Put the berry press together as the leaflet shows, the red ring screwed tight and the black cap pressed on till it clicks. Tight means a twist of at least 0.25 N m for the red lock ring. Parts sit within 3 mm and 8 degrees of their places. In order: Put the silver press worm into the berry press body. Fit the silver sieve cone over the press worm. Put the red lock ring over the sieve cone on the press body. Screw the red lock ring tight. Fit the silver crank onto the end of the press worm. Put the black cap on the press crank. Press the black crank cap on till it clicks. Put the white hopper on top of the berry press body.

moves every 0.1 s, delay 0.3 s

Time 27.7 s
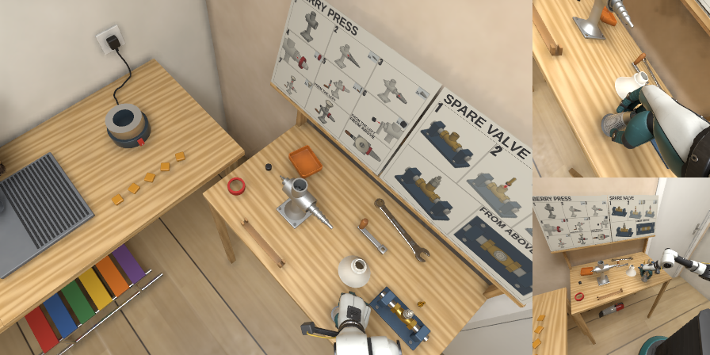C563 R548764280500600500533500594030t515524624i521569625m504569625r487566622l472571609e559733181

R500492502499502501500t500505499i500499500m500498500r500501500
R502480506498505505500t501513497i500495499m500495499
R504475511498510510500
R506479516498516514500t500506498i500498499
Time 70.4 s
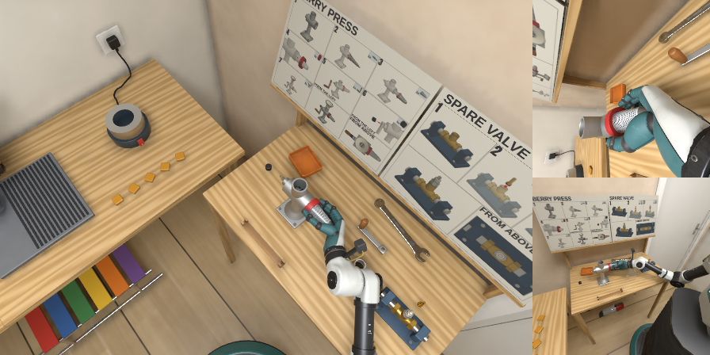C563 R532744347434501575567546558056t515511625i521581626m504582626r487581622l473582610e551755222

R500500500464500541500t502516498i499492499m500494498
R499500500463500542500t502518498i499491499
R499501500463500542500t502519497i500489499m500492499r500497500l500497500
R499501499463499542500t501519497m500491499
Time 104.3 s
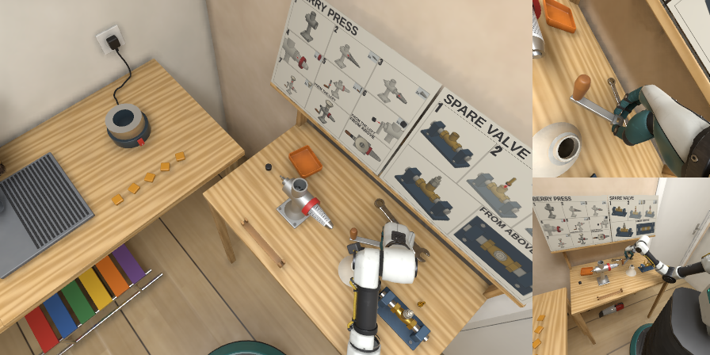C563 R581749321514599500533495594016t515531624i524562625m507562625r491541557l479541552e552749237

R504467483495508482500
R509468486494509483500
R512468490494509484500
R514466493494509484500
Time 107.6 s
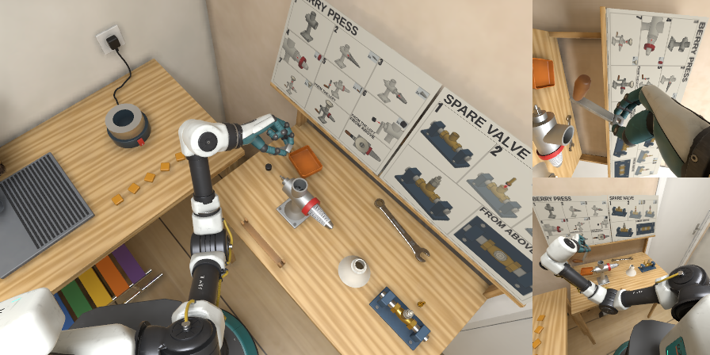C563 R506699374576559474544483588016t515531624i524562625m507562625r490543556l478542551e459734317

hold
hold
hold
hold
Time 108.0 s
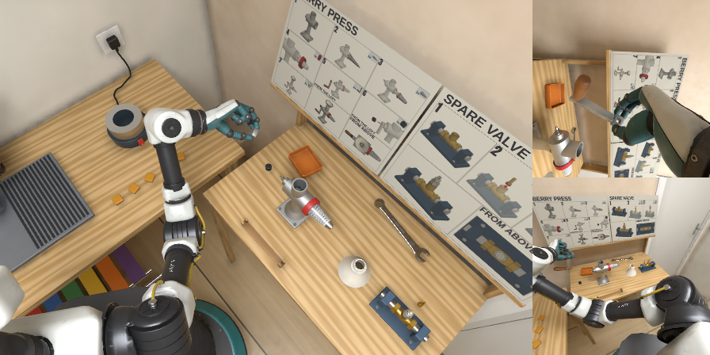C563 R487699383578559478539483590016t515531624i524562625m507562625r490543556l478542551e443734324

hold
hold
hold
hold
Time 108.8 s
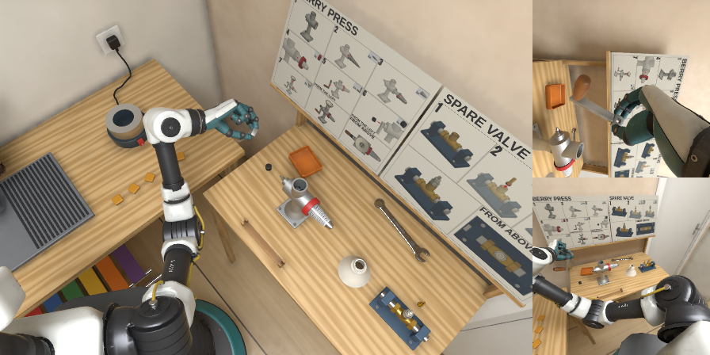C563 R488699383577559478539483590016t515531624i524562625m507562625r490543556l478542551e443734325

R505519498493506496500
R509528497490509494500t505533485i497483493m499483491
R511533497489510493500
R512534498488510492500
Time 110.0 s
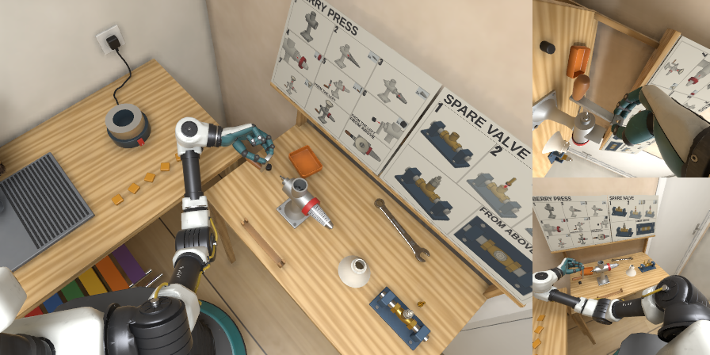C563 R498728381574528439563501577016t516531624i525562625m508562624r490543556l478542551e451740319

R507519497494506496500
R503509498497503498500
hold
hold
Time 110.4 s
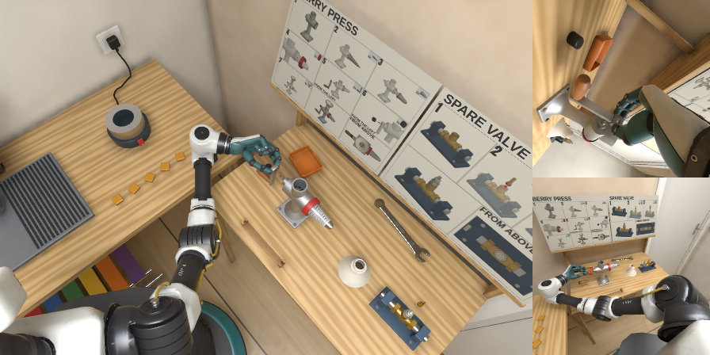C563 R503742379567510426574506567016t516531624i525562625m508562624r490543556l478542551e453738321

hold
hold
R503499496499500500500
R506500493499501499500
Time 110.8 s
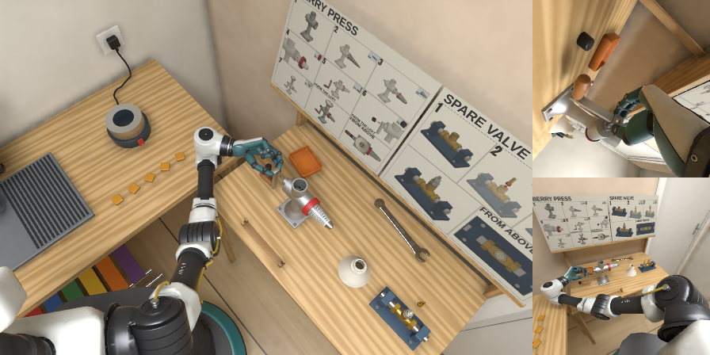C563 R504744379565507424576507565016t516531624i525562625m508562624r490543556l478542551e453737322

R507500492
R505498493
R502498495
hold
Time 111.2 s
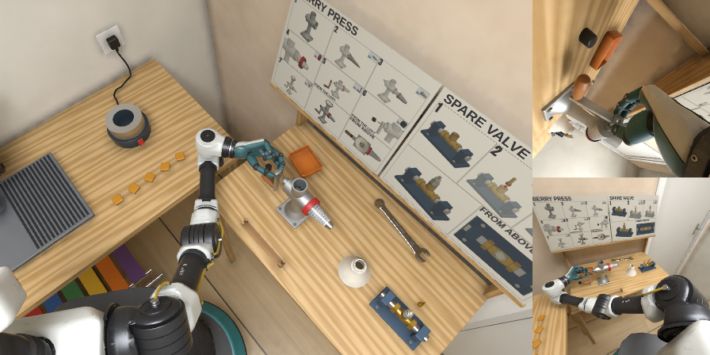C563 R505745378564506424576507565016t516531624i525562625m508562624r490543556l478542551e454738321

hold
hold
R499497499
R500497498
R501497496
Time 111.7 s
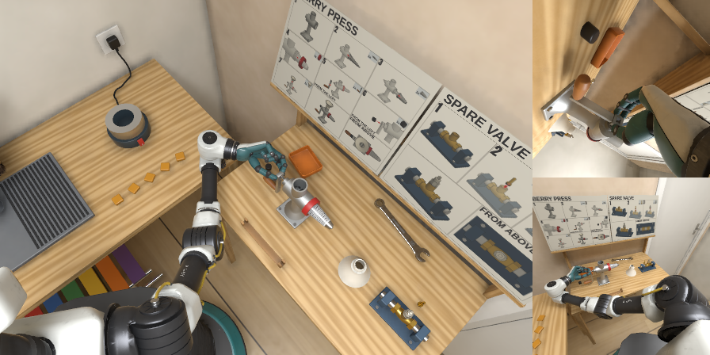C563 R507745376564506424576507564016t516531624i525562625m508562624r490543556l478542551e455739320

R503498494
R505498492
R506498491
hold
Rm498484493
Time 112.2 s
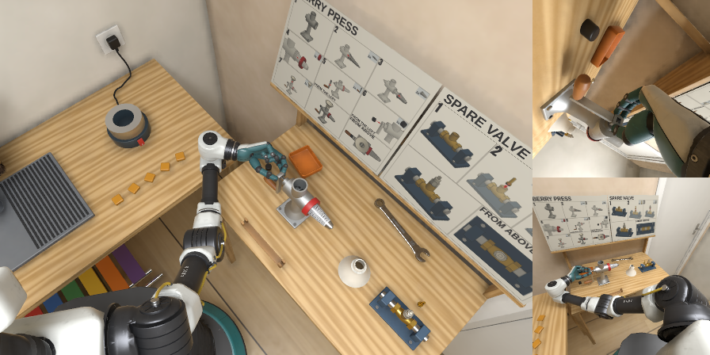C563 R507745375564506424576507565016t516531624i525562625m508562624r490543556l478542551e456740319

R499498499
hold
hold
hold
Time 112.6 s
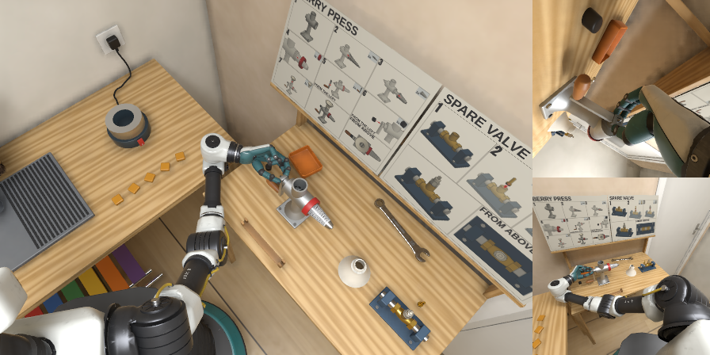C563 R509745373564506424576507565016t516531624i525562625m508562625r490543556l478542551e458741317

R499498498501500498500
R499499498503500497500
R499499498504500496500
R499499498504500496500t503526490i497487495m498487494
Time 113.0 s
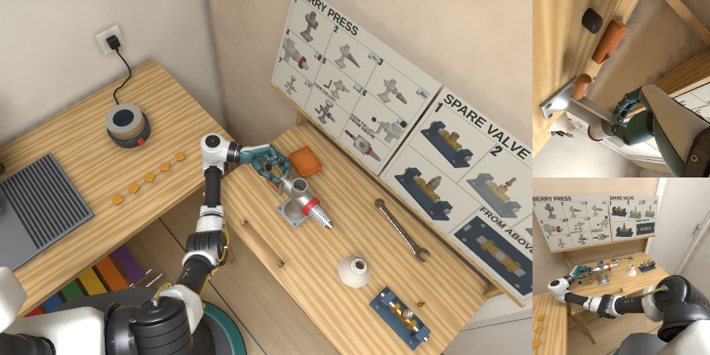C563 R509745373564506424576507565016t516531624i525562625m507562625r490543556l478542551e458741317

Rt501509498i499496499m499495499
Rt501499500i500501500m500501500
Rt501497500i501503500m501503500
Rt501496500i501505500m501505500
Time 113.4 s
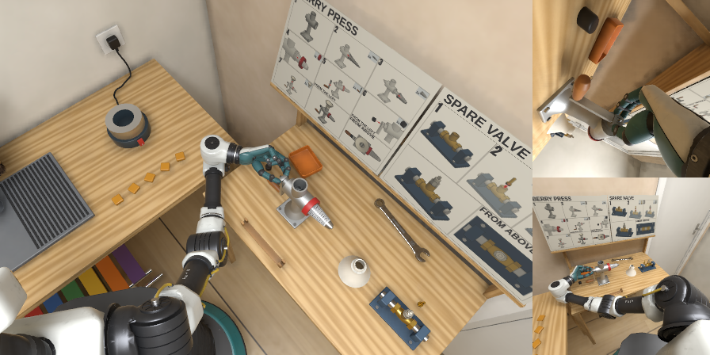C563 R509745373565506424576500565016t515531624i524562625m507562625r490543556l478542551e458742317

Rt500487500i500513500m500513500r500498504l500499504
Rt499489500i499510500m499510500r500499503l500499503
Rt499494500r500498506l501498506
Ri499501500r500499504l500499503
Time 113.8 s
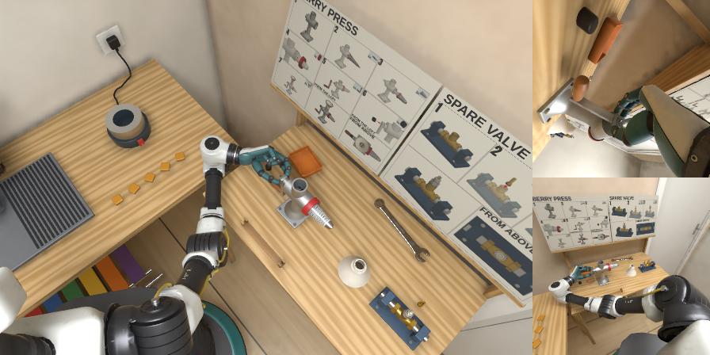C563 R509745373565506424576499565023t516528624i525566625m508566625r490543556l478542551e458742316

Rr500500504l500500503
R499497500r500500502l500500502
R495496504r500500502l501499502
R490494509r500500502l501500501
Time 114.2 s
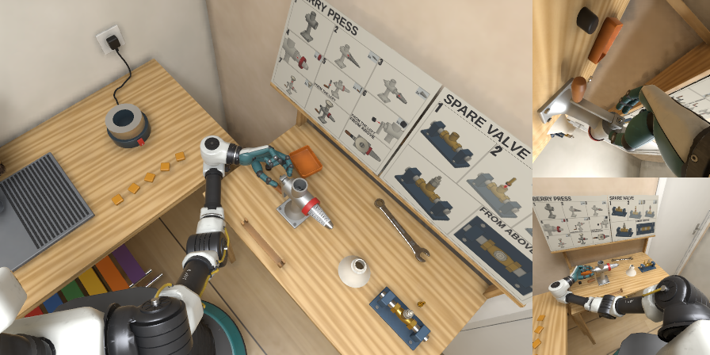C563 R509745373565506424576499565042t515518625i524575625m507575625r490541562l478539556e458742316

R488494511r500500502l501500501
R490494509r500499501l500500501
R495495504r500499501
R498497501
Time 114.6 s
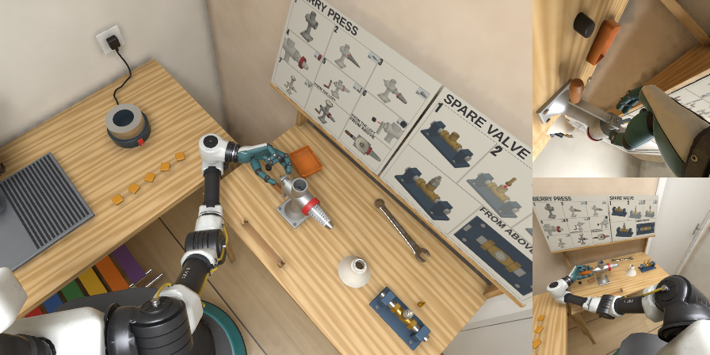C563 R507744375565506424576499565042t515518625i524575625m507576625r490541565l479539559e456740319

hold
hold
hold
Rt500499500i500501501m500499500
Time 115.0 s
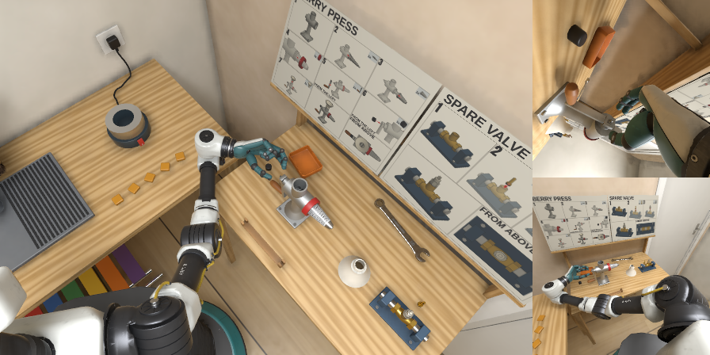C563 R505743378565506424576499565042t515518625i524575625m507576625r490540566l479539560e454737321

Rt500493501i499509502m499491497
Rt499482501i495519501m498475479
Rt500475499i493524498m499470459
Rt500477497i494520496m501480460
Ri496511497m501494477
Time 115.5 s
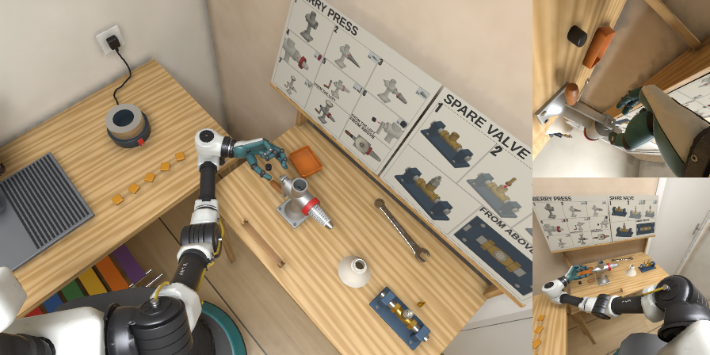C563 R505743378565506424576499565046t515514625i523582627m506569623r490540566l478539560e454737321

Rm501498491
Rm500500495
Rm500501495
Rm500501497
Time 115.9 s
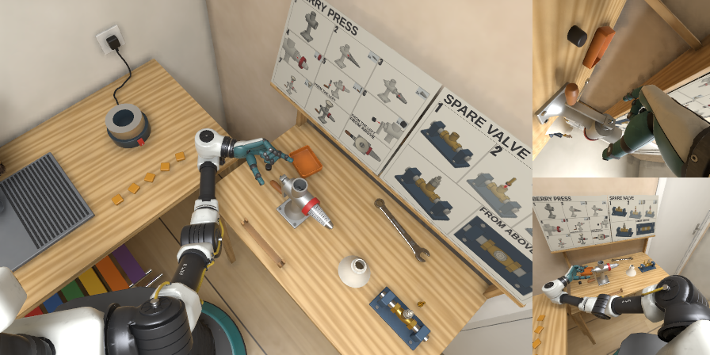C563 R505743378565506424576499565071t515489623i516605624m506543580r490540566l478539560e454737321

hold
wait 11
R498498502506501504500t500518502i500482502
R497498506513502508500
R497498509518503512500t500515501i500486501
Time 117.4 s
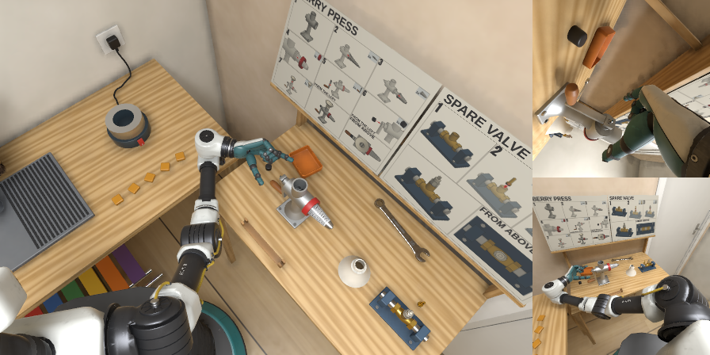C563 R505743378565506424576499565072t515488623i515606624m506544574r490540566l478539560e454737321

R497500510520503513500t500511500i500489500
R497499510521503514500t500512500i500489500
R497500509522503514500t500504500i500499500
R497499509522504515500t501515498i501488498m500500498r500500498l500500498
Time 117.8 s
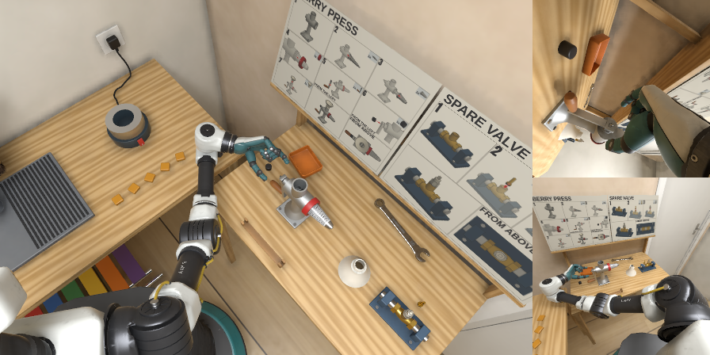C563 R504744381561524425578497562046t515505625i515588626m506544574r490540566l479539560e454735324

R498500509522504514500t500502500i500497500m500500501r499500500l501500500
R498499510522503514500t500499500i500499500m500500501r500500501
R498500509521503514500t500497500i499503500m500500501r500500501l500500501
R498500509521503514500
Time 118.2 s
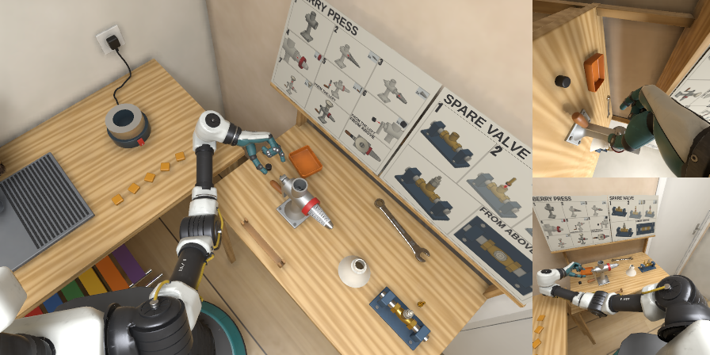C563 R503746386549557434582495557031t515516624i515579625m506544574r490540566l478539559e455733326

R498501508522504514500t500501500
R498501508522504514500
R498502508522503514500
R498502508521503514500
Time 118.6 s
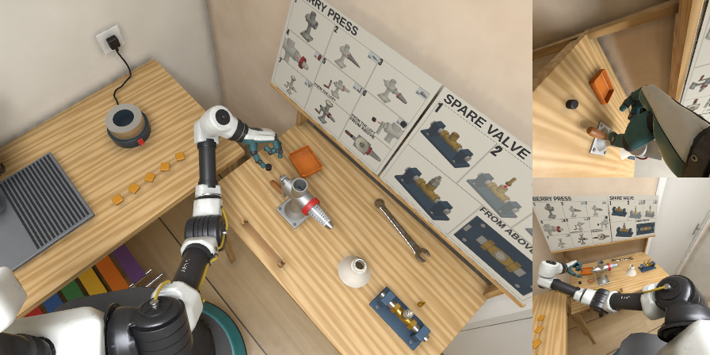C563 R502748391532583454585495552028t515517624i515577625m506544575r490540566l479539560e458733325

R498502507520503513500
R498501505516503511500
R499501504512502508500
R499500502507501505500
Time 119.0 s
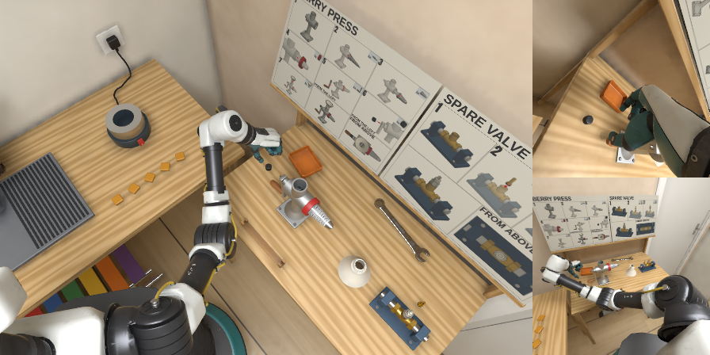C563 R500750396512598482589498546028t515517624i515577625m506544575r490540566l478539560e465737320

hold
hold
R499509499
R500521499
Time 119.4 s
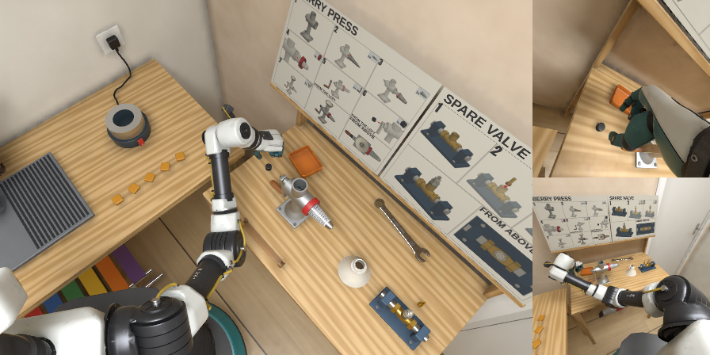C563 R500752399500600499590500543028t515517624i515577625m506544575r490540566l478539560e470739316

R501530499500500499500
R501531499
R500528498
R500524498
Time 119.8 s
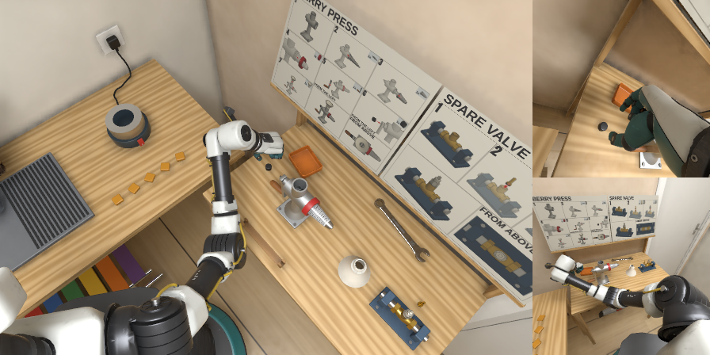C563 R500756399499600500590501543028t515517624i515577625m506544575r490540566l478539560e470740315

R499519499
R499514499
R499507499
hold
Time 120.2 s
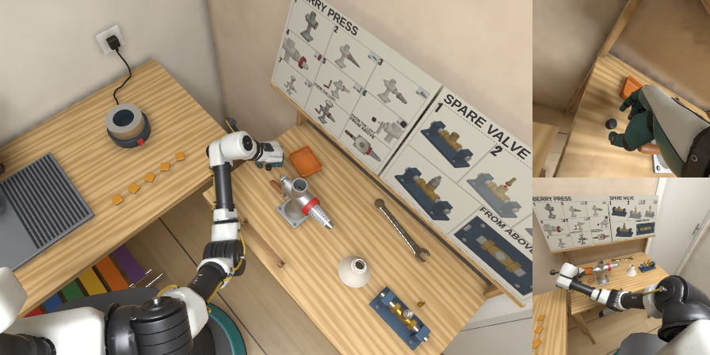C563 R500768399500600500590500543028t515517624i515577625m506544575r490540566l478539560e469744311

hold
hold
Rt500505500i500496500
hold
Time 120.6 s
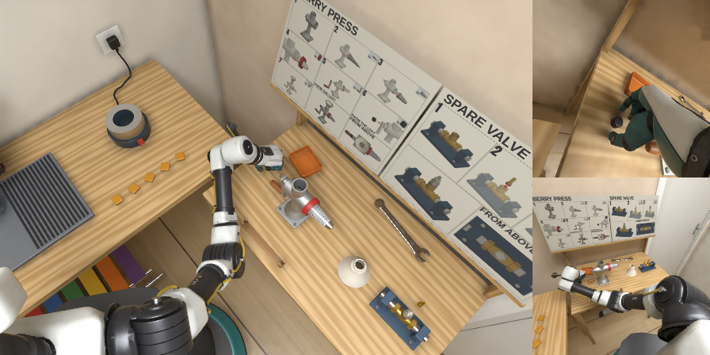C563 R500773399500600500590500543028t515517624i515577625m506544575r490540566l478539560e469745310

Ri500496500
Rt500504500i500496500
Rt500504500
Rt500504500i500496500
Rt500504500i500496500
